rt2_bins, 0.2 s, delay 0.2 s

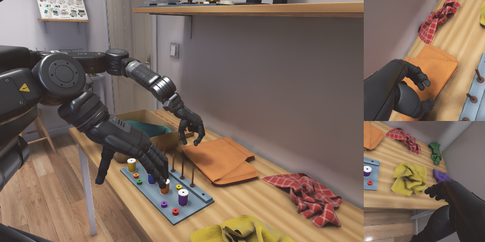R 422 -328 270, 0 0 -100, 100 0 0, 96, tips 15 -12 123, 21 106 124, 4 106 125, -13 107 122, -28 104 102. L 613 68 138, 0 0 -100, -100 10 0, 23, tips 15 -28 124, 24 -66 125, 6 -66 125, -10 -40 66, -22 -39 59. Base. Camera 456 -741 559, 14 91 -38, 99 -14 3

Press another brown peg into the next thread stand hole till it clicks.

0 128 128 128 128 128 128 0 128 128 128 128 128 128 128 128 128 128 128 128 128 128 128 125 100 124 128 128 128 194 128 128 128 128 128 128 128 128 128 128 128 128 128 128 128 128 128 128
